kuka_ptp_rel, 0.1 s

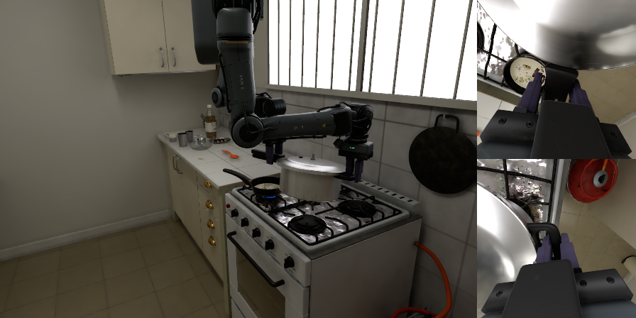R joints -2 -2 -10 99 -18 -97 -20, 409 -147 226, 1 0 -100, 74 -67 1, 17. L joints -21 24 -48 123 -3 -93 15, 163 74 225, -1 1 -100, -65 -76 0, 47. Torso joints 786. Base. Camera 72 -1116 607, -4 95 -30, 100 3 -4

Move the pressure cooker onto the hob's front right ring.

R: PTP_REL {A1 0.50, A2 0.61, A3 -0.98, A4 -2.48, A5 0.32, A6 2.18, A7 0.75}
R: GRIP(0.3)
L: PTP_REL {A1 -0.34, A2 0.04, A3 0.72, A4 -1.95, A5 -0.01, A6 2.18, A7 -0.60}
L: GRIP(9.1)
SET_base({forward 0.2, left -0.3, turn_left -0.01})
